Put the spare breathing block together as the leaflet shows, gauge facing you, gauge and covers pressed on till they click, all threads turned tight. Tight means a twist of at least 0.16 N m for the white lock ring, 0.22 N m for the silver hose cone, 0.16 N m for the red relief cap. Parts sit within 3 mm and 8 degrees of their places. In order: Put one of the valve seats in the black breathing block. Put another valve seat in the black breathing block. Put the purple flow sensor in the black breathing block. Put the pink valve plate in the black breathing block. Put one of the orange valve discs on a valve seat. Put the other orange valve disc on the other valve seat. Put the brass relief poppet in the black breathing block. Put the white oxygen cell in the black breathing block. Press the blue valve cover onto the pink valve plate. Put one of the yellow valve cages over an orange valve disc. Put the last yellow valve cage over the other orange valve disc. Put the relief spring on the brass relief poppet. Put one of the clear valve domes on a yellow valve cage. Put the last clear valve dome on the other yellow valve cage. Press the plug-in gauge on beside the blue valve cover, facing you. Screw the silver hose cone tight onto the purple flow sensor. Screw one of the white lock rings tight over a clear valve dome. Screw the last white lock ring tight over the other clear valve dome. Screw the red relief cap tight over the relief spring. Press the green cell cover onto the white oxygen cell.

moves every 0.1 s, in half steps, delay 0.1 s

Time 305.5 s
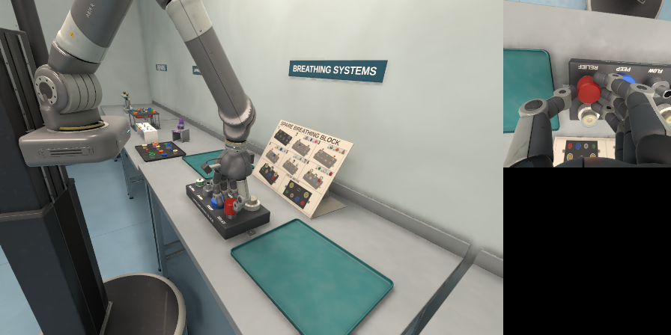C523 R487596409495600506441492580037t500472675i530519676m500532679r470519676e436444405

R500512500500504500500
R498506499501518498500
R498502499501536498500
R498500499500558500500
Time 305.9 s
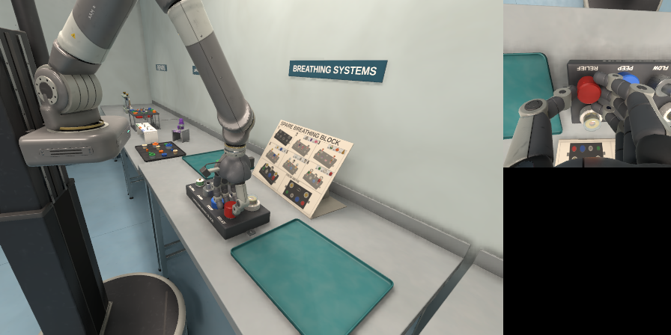C523 R487598409496600507449492586037t500472675i530519676m500532679r470519676e437446405

R497500498500578500500
R497500498500596500500
R496500500500608500500
R495500501500614500500
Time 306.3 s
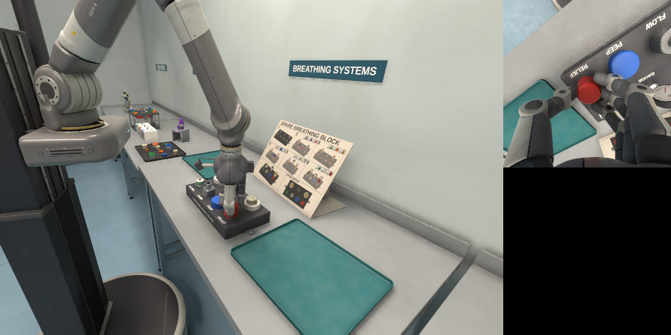C523 R486598408502600508521492597037t500472675i530519676m500533679r470519676e436444411

R495500501500614500500e498494552
R496500502500612500500
R496500502500612500500
R498500503500612500500
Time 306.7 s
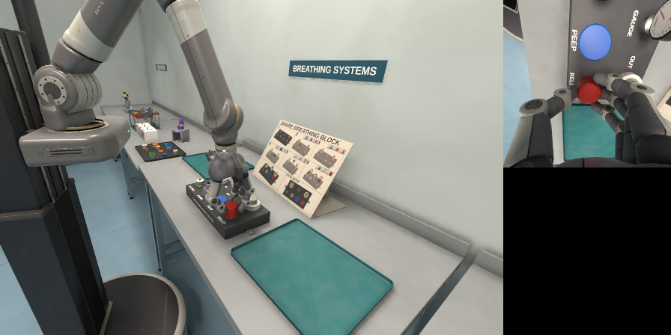C523 R486598409507600504588492546037t500472675i530519676m500533679r470519676e436443422

R498500503500614500500
R500500504500614500500
R500500504500614500500e502520589
R500500504498612499500
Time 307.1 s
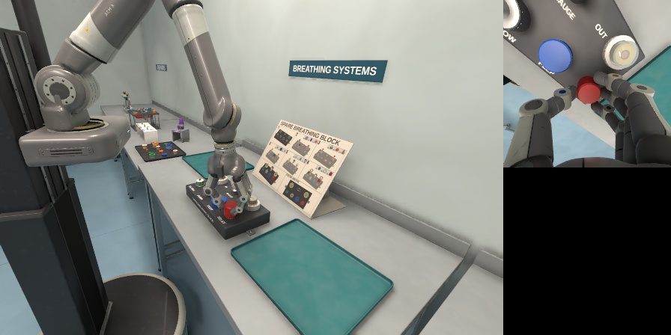C523 R486598410508600499596492471037t500472675i530519676m500533679r470519676e436444434

R502500504498612499500
R503500502500614500500
R503500502500614500500
R504500500498612499500
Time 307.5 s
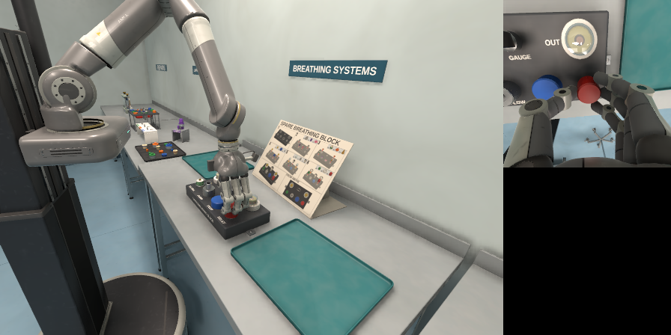C523 R486598410503600493539492408037t500472675i530519676m500532679r470519676e437452454

R504500500498612499500
R505500499500614500500
R504500498500614500500
R505500496500612500500
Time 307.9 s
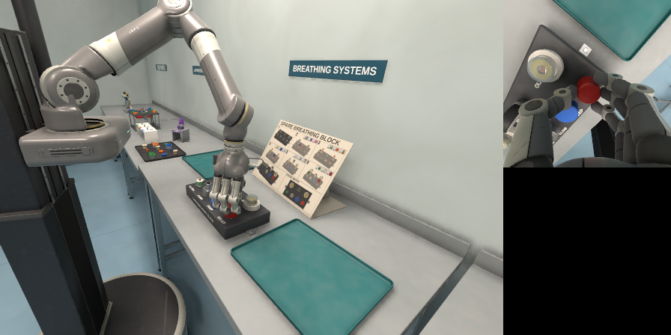C523 R487598411497600493455492411037t500472675i530519676m500532679r470519676e438464470

R503500495500614500500t500509498m500482495e516562537
R501500494500614500500
R501500494498612499500
R500502493500612500500
